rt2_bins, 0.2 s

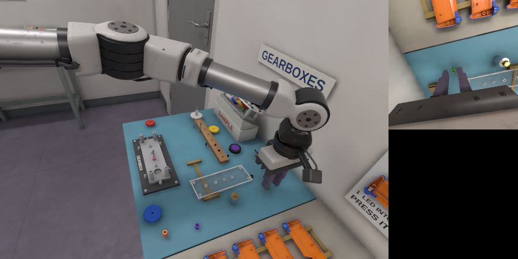R 618 -562 29, 0 0 -100, -75 66 0, 22. Base. Camera 241 -512 444, 70 33 -63, 47 -88 5

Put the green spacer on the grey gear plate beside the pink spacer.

0 128 128 122 128 128 128 205 128 128 128
